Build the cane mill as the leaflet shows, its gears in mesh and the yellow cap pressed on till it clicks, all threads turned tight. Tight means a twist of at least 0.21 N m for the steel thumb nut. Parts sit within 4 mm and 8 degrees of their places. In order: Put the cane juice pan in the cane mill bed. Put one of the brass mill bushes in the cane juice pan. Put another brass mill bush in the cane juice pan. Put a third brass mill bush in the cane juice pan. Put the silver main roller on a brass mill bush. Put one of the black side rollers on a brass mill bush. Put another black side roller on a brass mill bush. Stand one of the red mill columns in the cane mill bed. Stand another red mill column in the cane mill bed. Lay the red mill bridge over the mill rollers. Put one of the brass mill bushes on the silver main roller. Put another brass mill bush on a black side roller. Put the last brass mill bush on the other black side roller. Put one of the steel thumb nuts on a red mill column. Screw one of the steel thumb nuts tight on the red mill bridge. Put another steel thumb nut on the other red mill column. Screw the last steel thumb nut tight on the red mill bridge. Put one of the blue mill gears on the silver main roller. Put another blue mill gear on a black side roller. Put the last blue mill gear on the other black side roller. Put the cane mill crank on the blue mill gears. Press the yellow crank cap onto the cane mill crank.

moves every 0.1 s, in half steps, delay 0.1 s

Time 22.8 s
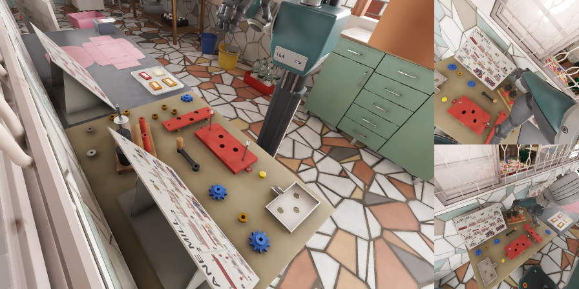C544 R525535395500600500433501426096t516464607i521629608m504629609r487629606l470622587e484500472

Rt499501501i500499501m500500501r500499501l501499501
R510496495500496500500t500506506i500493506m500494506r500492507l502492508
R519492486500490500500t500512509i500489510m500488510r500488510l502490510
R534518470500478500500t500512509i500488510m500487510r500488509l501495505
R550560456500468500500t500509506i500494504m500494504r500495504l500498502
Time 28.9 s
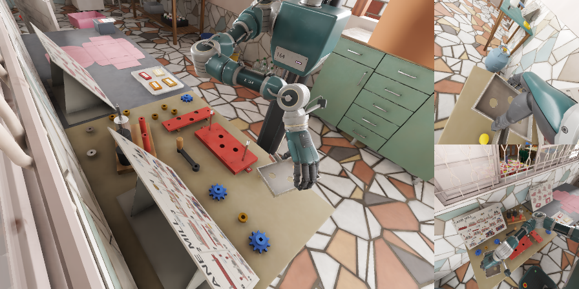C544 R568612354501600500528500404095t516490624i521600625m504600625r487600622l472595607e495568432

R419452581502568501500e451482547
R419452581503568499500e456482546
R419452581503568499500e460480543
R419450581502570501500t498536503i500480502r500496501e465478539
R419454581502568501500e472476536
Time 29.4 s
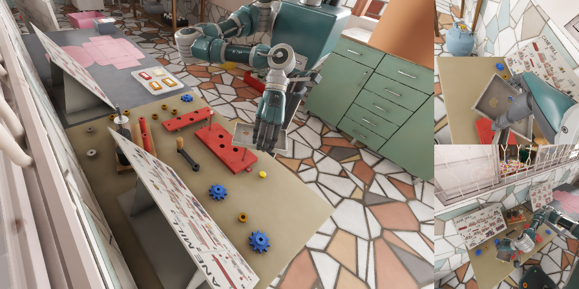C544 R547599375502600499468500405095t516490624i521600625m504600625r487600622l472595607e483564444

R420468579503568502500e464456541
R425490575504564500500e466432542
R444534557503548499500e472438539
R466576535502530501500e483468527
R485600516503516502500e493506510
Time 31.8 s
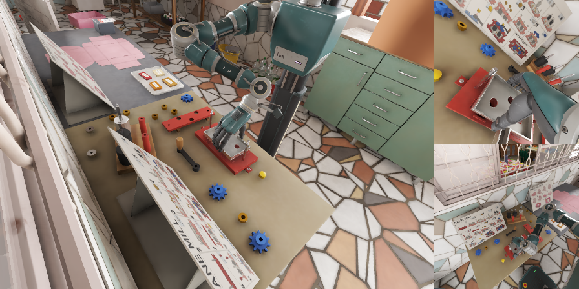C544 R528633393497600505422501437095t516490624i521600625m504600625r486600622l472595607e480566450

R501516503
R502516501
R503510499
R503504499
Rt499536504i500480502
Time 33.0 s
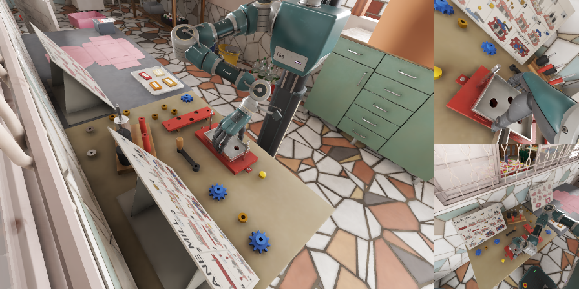C544 R528634393498600505422501437095t515489623i521599625m504600625r487600622l472595607e480567451

hold
hold
Rt498535504r501496500
R503500499
R503504499502500501500
R500508500
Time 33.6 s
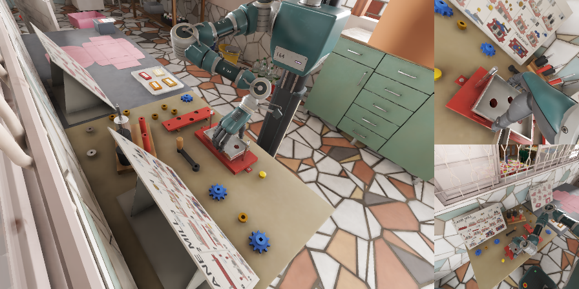C544 R528633393497600505422501437095t515489623i521599625m504600625r487600622l472595607e480567451

R500512500502500501500
R502516501
hold
hold
R503500499t500535504r500494501
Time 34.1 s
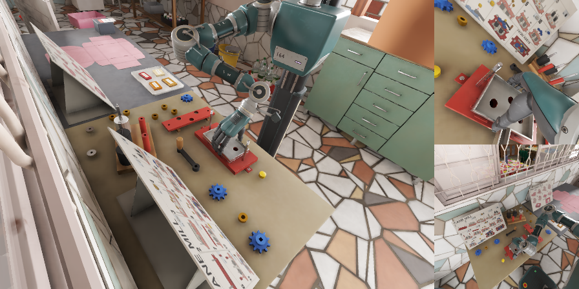C544 R527636393497600506422501437095t514489623i521599625m504600625r487600621l472595607e481569451

hold
hold
R502492501e498490499
R502486501e498488499
R503480499e494486501
R503480499
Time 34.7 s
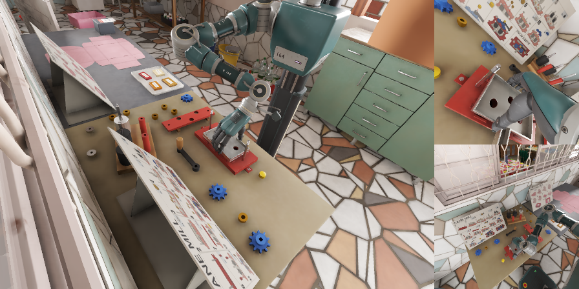C544 R527634393497600506422501437095t515489623i521599625m504600625r487600622l472595607e481567450

R502486501
hold
Rt501535504r500495501
hold
hold
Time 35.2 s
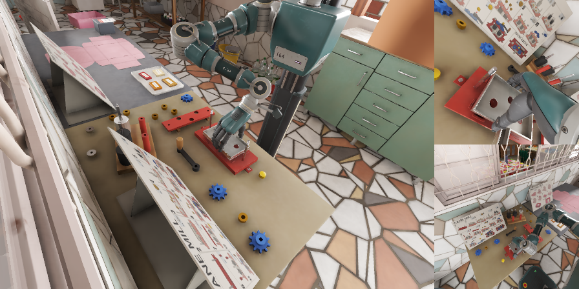C544 R527632393497600506422501437095t515489623i521599625m504600625r487600622l472595607e480566451

R503504499
R503510499499500497500
R504514500
R503514499
hold
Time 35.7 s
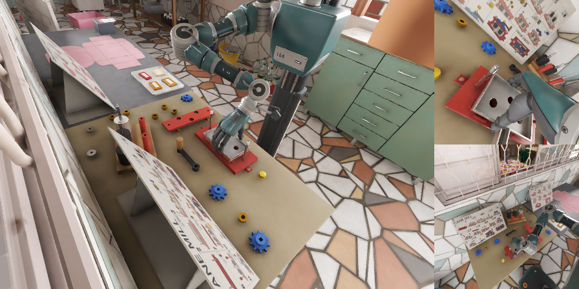C544 R527635393498600505422502437095t516489623i521599625m504600625r487600622l472595607e480568451

R503502499
R503498499
hold
R504498500
hold
R505500503
hold
R501500503
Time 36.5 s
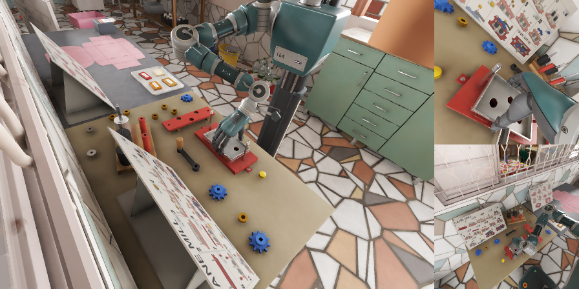C544 R528636393498600505422502437095t515489623i521599625m504600625r487600622l472595607e480568451

R499498502
hold
R499498497
R500498496
R503498495
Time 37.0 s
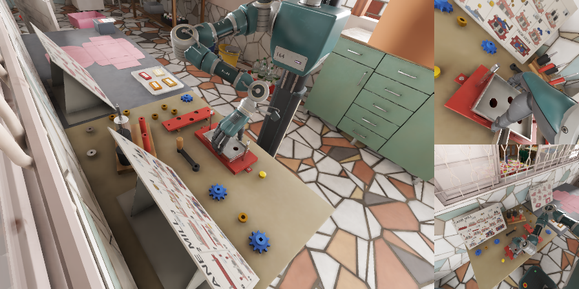C544 R527636393499600506423502437095t515489623i521599625m504599625r487600622l472595607e480568452

R505498496
R507498497
R507498500
R508498503
R507498504
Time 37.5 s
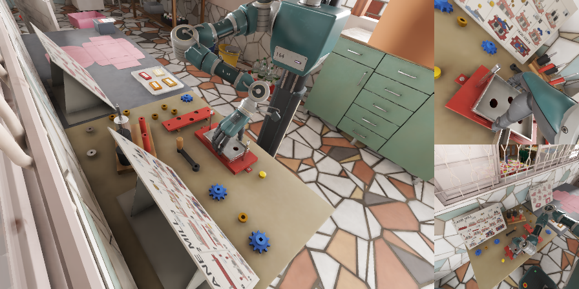C544 R527636393498600506422502437095t515489623i521599625m504600625r487600622l472595607e481568451

R504498505
R500500504
R497500501
R497500498
R499498494
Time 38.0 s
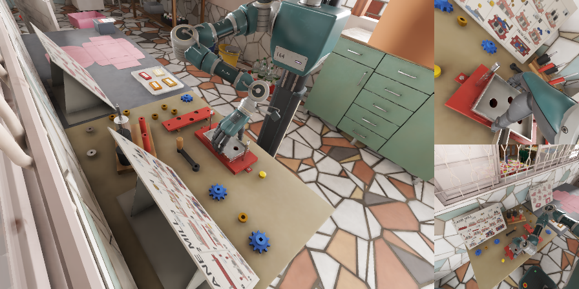C544 R527636393499600506422502437095t516489623i521599625m504599625r487600622l472595607e480568452

R503498495t499534504m500488501
R507498497
R506500499499502502500
R504502500
hold
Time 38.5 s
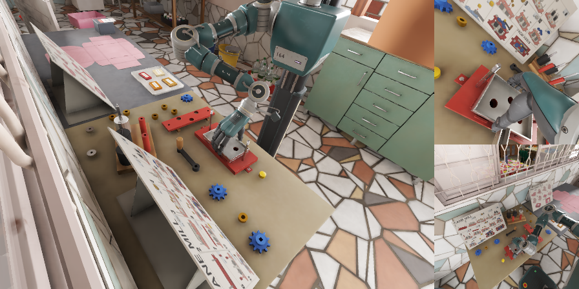C544 R527636393498600505422502437095t514489623i521599625m504599626r487600622l472595607e481569451

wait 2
R504502500t500517504i500490502m500494501r500498500
Rt499500500i500499500m500499500r500499500e500494496
R503502502t500499500i500501500m500501500r500501500l500501500
Rt500499500i500502500m500502500r500502500l500502499
Rt500499500i500502500m500502500r500503500l500502499
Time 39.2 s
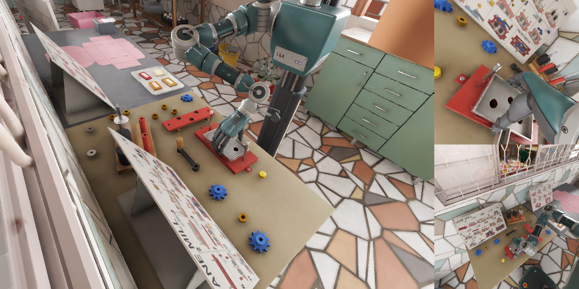C544 R528637393498600505422501437096t514486622i521601625m504601626r487601622l472596607e481568451

Rt500498499i500502500m500503500r500503500l500503499
Rt501493495i500510496m500509497r500510497l500507497
R503496499t501494496m500510496r501510497l500510495
R503484499t501497498l500510494
R503470499t500501501
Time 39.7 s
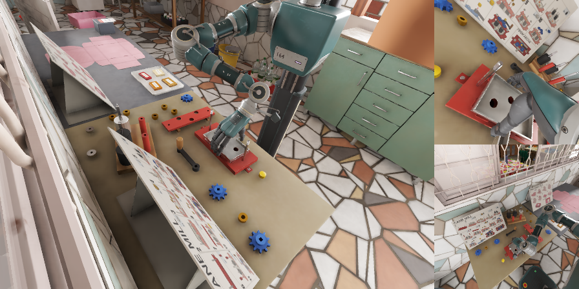C544 R528636393498600505422502437096t515480619i521611621m504611623r487612619l472603603e481568451

R502476501
R502490501l500504497
hold
Rl499503498
Rl499503498
Ri501499500r500498500
Rt500502501i501497502m501498501r500479502l500495503
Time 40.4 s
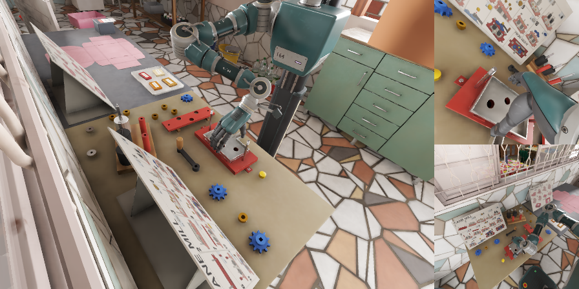C544 R528632393498600505422502437096t515482620i521612621m504612622r488613619l472608600e480566451

Rt500504502i502495503m502496502r500447491l503462507
Rt500505503i502495503m502495503r502433461l506436487
Rm501496502r502454450l506441459
Rr502482463l503472456
Rl500495473
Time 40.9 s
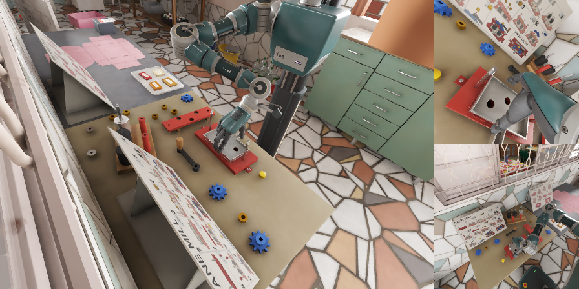C544 R528633393498600505422502437096t515487623i524607624m506607625r489541577l479539577e480566451

Rr500499496l500501491
R500494500t500503501i500494502m500496501r500500495l501500496
R489474502t500508501i500488501m500490500
R471452508t500513501i500486501m500487500
R435456520t500514501i500490500m500488500e460458565
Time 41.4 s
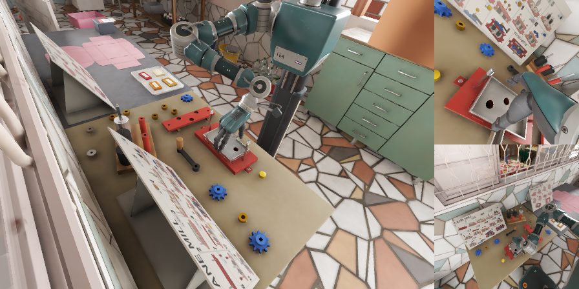C544 R526629393498600505422502437090t515493624i523597626m506600625r490540567l479539560e478563453

R399472527497500501500t500512500i500490500m500488500e453458598
R379490536t500512500i500489500m500488500e455468621
R378498540498500499500t500512500i500490500m501488500e464476629
R385500552498502499500t500503500i500501500m500499500e477478628
R394500565496502500500t501513499i500496499m500494499r500500498l500501499e488478633
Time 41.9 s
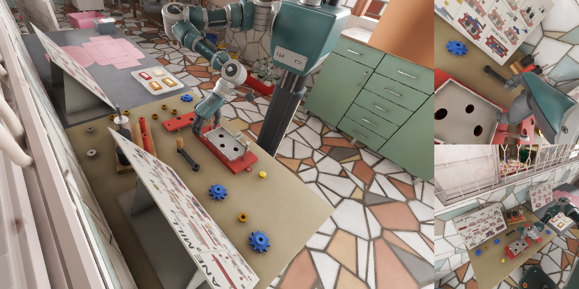C544 R498624402499600504422501438053t515513625i523581626m506581625r490540567l479539560e468555483

R407500581t500502500i500495500m500496500r500500499l500501500
R419500595t500503500i500495500
R432500609498500499500t500506499i500496500m500497500
R445502614497502498500t500499500i500499500m500499500
R452510614t500498500
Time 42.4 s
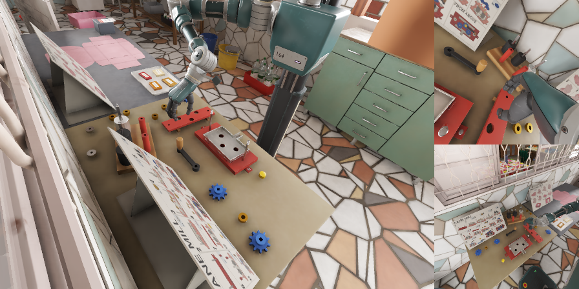C544 R476625426500600501421501438041t515520624i523576625m506576625r490540566l479540559e473552521

R460522605i500501500m500501500
R471540574
R484550542
R495536516500500500500
R500514504
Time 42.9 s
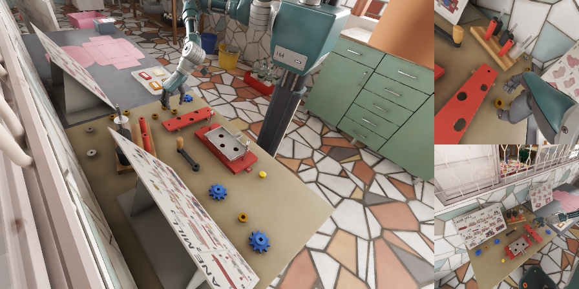C544 R468633446500600501421501438045t515517624i524577625m506577625r490540566l479540559e481552537

hold
hold
R503510499499502502500t500503500i500497500m500498500
R503522499t500505500i500495500m500496500
R504526500t500505500i500495500m500496500
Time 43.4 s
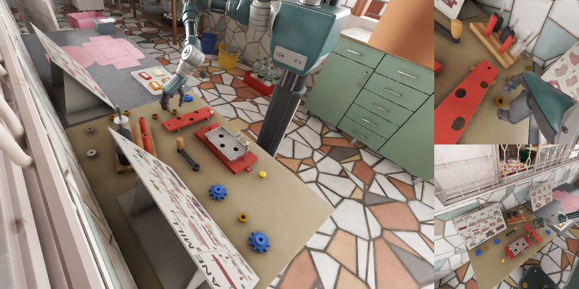C544 R468636446500600500421500439043t515518624i524575625m506576625r490540566l479540559e480552536

R504522500502500501500t500504500i500495500m500496500
R503512499t500504500i500495500m500496500
Rt500504500i500495500m500496500
R502500501t500504500i500495500m500496500
Rt500504500i500495500m500496500
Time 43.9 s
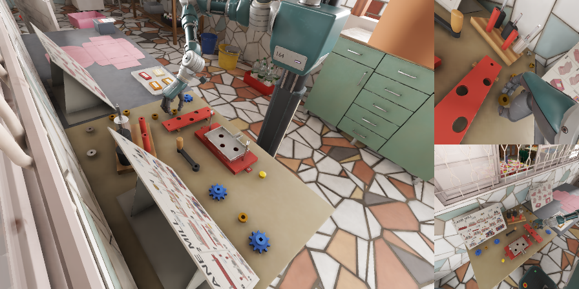C544 R468640446499600501421500439029t515524624i524567625m506569625r490540566l479540559e480553535

Rt500504500i500495500m500496500
R503498499t500504500i500494500m500496500
Rt500499500i500500499m500496501
Rm500496500
Rt500502500i500498500m500500499
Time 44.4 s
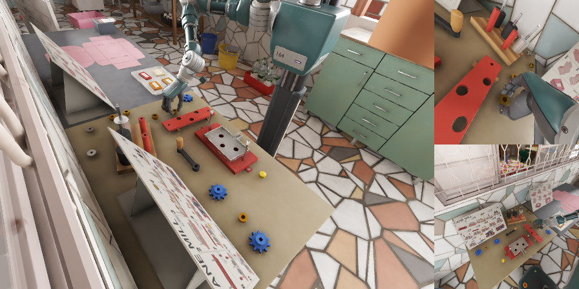C544 R468640446499600501421500439023t515526625i524564625m506564626r490540566l479540559e480553535

Rt501510498i499494499m500499498
R503496499t501513497i499493499m500497499r500500497l500500497
R504476498t501510497l501500497
R507452493500496500500t501510497i499493498m500496499r500500497
R526440464500478500500t501511497i499492498m500495498r500500497l501501498
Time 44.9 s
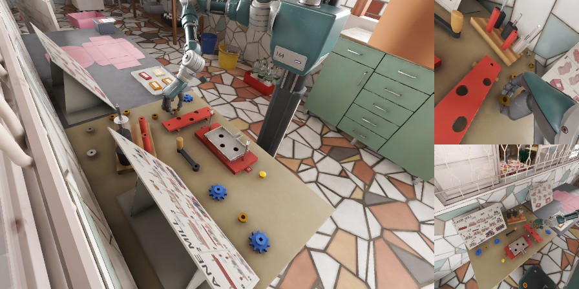C544 R468637446499600501421500439021t515528624i524563626m506564625r490540563l479540557e480552536

R544438433500460500500l500500498e483486475
R561454406500446500500r500500497l500500498e468486443
R567470396500440500500r500501497l500500498e463492424
R578482398500436500500e464494419
R585480405498434499500t502513497m500494498r500501497l500501498
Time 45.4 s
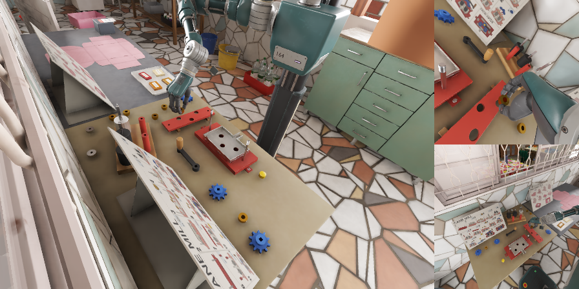C544 R480625425499600501452501412020t515528624i524562626m506564625r490540559l479540554e473550521

R594478413498434499500t502515496i498492497r500501498l500501498
R602480420500434500500t502516496i498491497m499493497
R608480429499436502500r500501499l500501499e482482403
R610486438500438500500r500501499
R603508448500442500500
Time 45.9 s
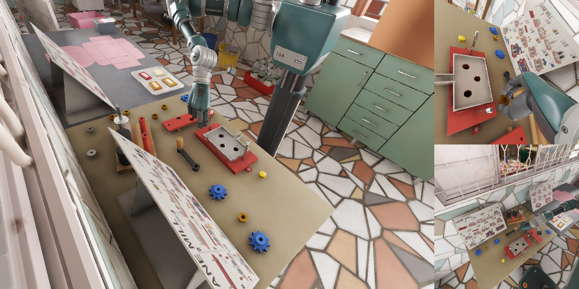C544 R505620404499600500509501400019t515528624i524562626m506563625r490542557l478542551e468546495

R589536455498450499500e502508406
R556558472498470499500
R526560489500488500500
R507540500
R503514502498500499500
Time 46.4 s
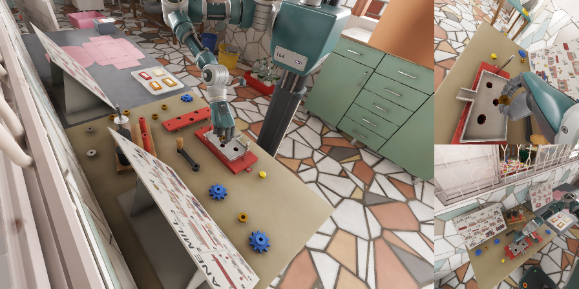C544 R521631396499600501539501408019t515528624i524562626m506563625r490542556l478542551e468551480

hold
hold
R503506499
R503512499
R503514499
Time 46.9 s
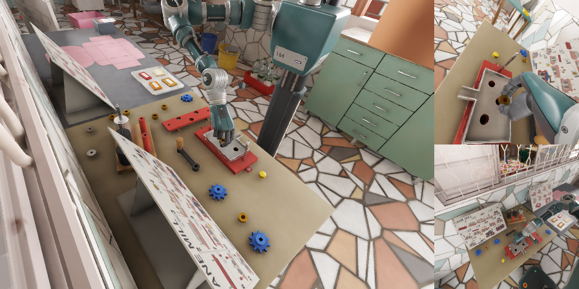C544 R521633396500600500538500408019t515528624i524562626m506563625r490542556l478542551e468553481

R503512499
R503510499
R502508501
Rt502511498i499493498m500496499r499501499
hold
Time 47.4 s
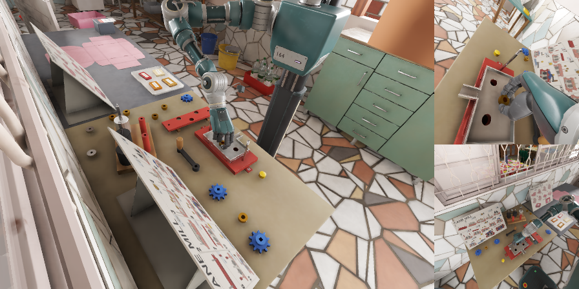C544 R521636396500600500538500408019t515528624i524562626m506563625r490542556l478542551e468554480

R503500499t502512497
hold
hold
hold
R503502499t501506499i499496499m500498499
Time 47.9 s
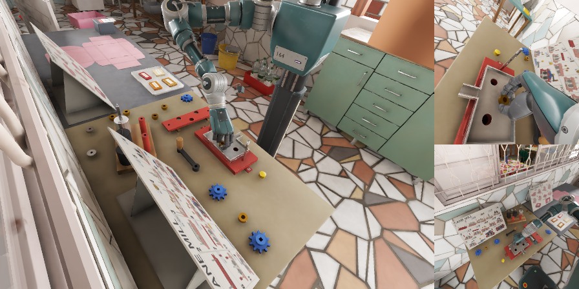C544 R521636396500600500538500408020t515528625i524562626m506563625r490543556l478542551e468554480

Rt500500501i500499500m500499500
R503502499t500499500i500501500m500501500
Rt500499500i500502500m500502500
Rt500498499i500502500m500503500
R502496501t500497500i500503500m500503500
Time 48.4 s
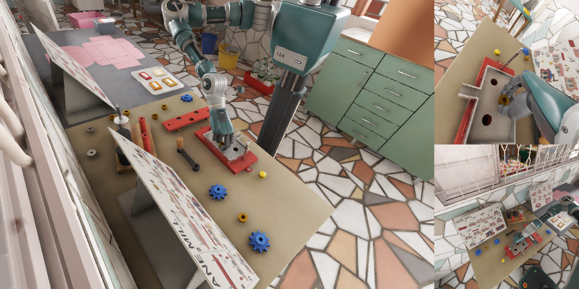C544 R521636396500600500538500408024t515526625i524564626m506565625r490543556l478542551e469555480

R505470496t500492500i500510500m500508500r500499504l501498502
R508442484500502500500t500491500i500512500m500510500r500499503l500499503e499462490
R514434445500508500500t500494500r500498507l501498505e507460452
R521448409502512501500r500499504l500499504e516472417
R527476381502516501500
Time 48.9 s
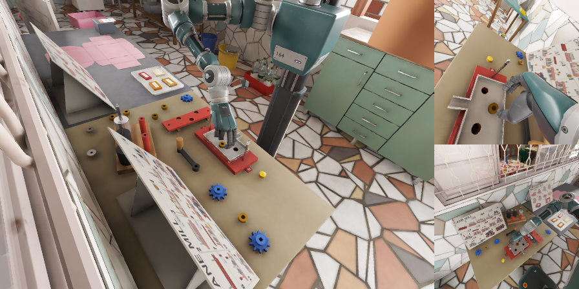C544 R523625385500600500534500406045t515517625i524577626m506576625r490541562l478540556e470548471

R529498374500518500500r500500502l500500502
R528510373498518499500
R528514373497518501500r500500502l501500502e555524397
R528516373499518502500r500500502e566522395
R529516374497518501500e574524400
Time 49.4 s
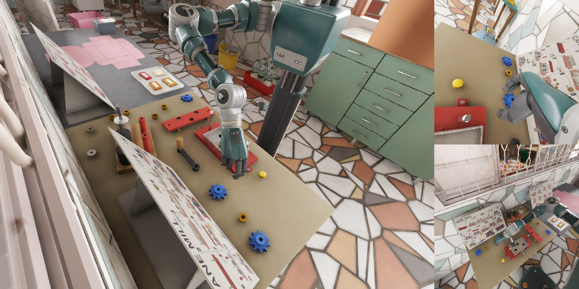C544 R529627352500600501519501402045t515516625i524577626m506577625r490541565l478539559e483552443

R527518374497518501500e584528404
R525518380497518501500r500499501
R521530404497514501500
R514534435497510501500e564554460
R505526470e536544481
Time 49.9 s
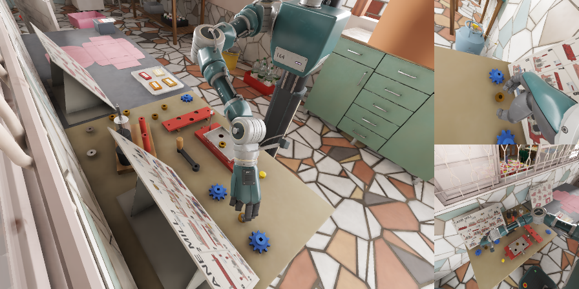C544 R535633325501600501506501400045t515517625i524577626m506577625r490540566l479539559e503561423

R500512493e513522494
Re502508501
hold
hold
hold
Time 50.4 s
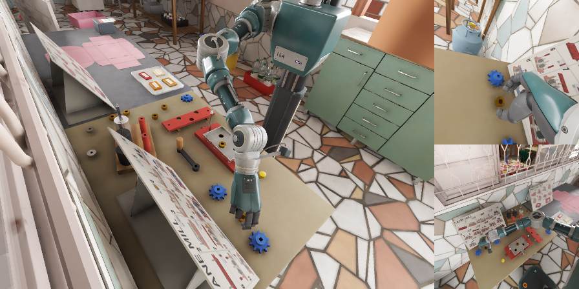C544 R535634324500600500505500400045t515517625i524577626m506577625r490540566l479539559e504564423

hold
R501500503
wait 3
R502512501502502501500t500506500i500493500m500495500
R502524501e512522496
R502528501t500506500i500493500m500495500e512530500
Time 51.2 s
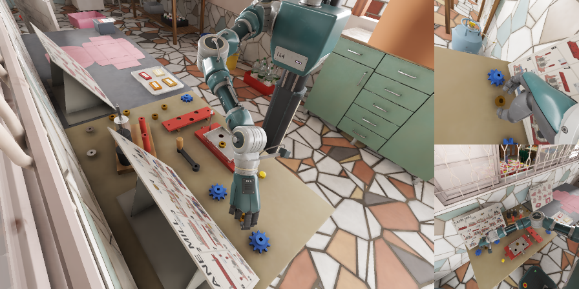C544 R535637324500600501504501400037t515520625i524572626m506573625r490540566l479539559e505566423

R502522501t500505500i500492500m500495500e509532504
R501514503t500505500i500492500m500495500
Rt500506500i500492500m500495500
Rt500506499i500492499m501495500
R502498501t500501499i500497499m501495500
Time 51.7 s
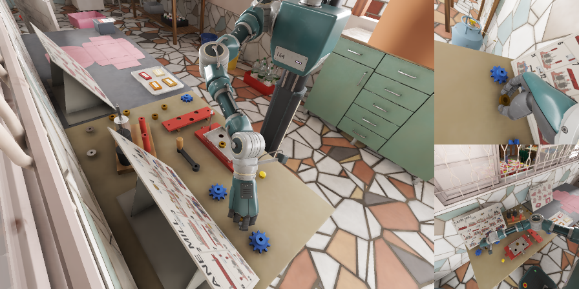C544 R535640324500600501504501400022t515527625i524562626m506566626r490540566l479539559e506570424

Rm500497500
Rt501508499i499495499m500498499r500500499
Rt501515497i498493498m499496498r500500497l500500498
Rt502519495i498491497m500494497l501500497
Ri498491497r500500497
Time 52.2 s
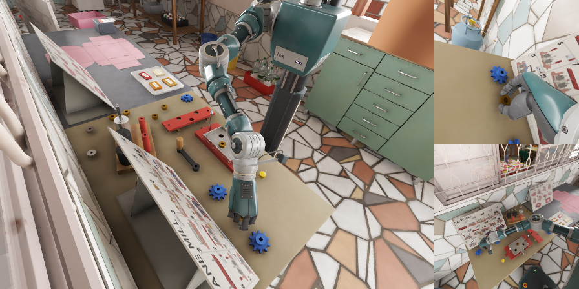C544 R535640324500600501504501400019t515528625i524560626m506564625r490540564l479540557e506570424

Ri498490497m500492497r500500497l501501498
Rt501517495r500500497l501500498
Rr500500497l500500498
R501486503
R498466506502504501500r500501497l500500498e491498506
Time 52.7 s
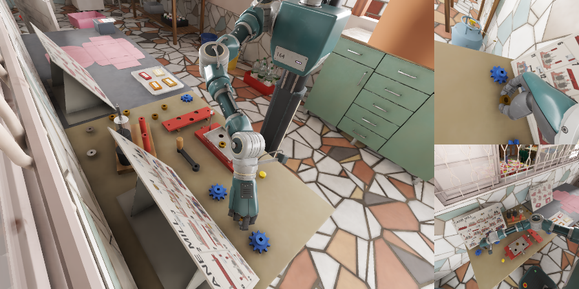C544 R535640324500600501504501400018t515529624i524560626m506564625r490540560l479540554e506570424

R486456529500518500500e466496523
R465462565500538500500
R445468593500556500500r500501498l500501498
R439472606500564500500
R447474611500570500500
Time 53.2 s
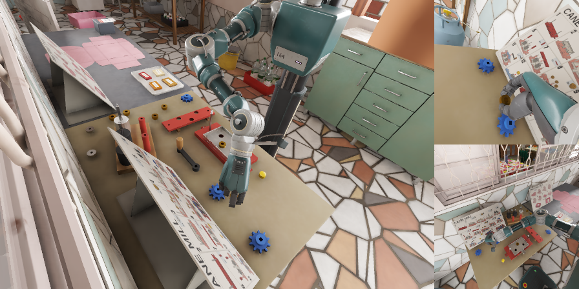C544 R525630341500600500469500405018t515529624i524560626m506564625r490541557l478541551e491568436

R462474618502574501500i499490497r500502499l500501499e457498551
R486474622502576501500e472498536
R510474624503576499500e486496517
R534476620504574500500e502502497
R551476616504572500500e512488477
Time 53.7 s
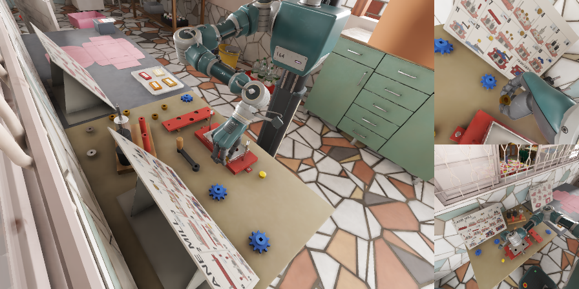C544 R522623372500600499417500444018t515529624i525559626m506564625r490543556l478542550e484568445

R559492607504566500500e522478462
R555518595503560502500e528478456
R541544572504544500500e526486464
R524560540504524500500e523492472
R511552517504510500500e511500486
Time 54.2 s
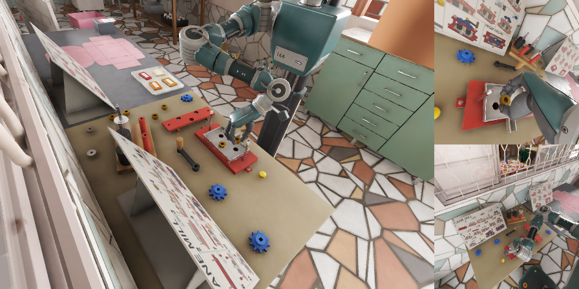C544 R533629392500600500401500485018t515529624i525559626m506564625r490543556l478542550e490564436

R504528505
hold
hold
Rt503517495
hold
hold
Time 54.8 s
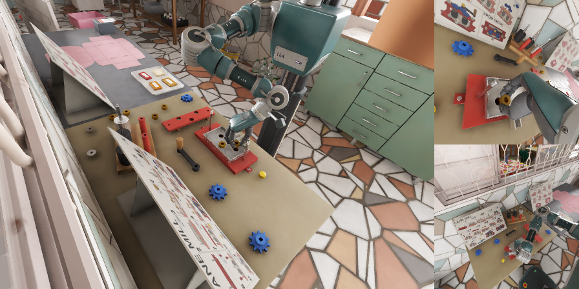C544 R533632393500600501401500487018t515529624i525559626m506564625r490543556l478542550e490565436

R506500499
hold
hold
hold
R503498495497500501500
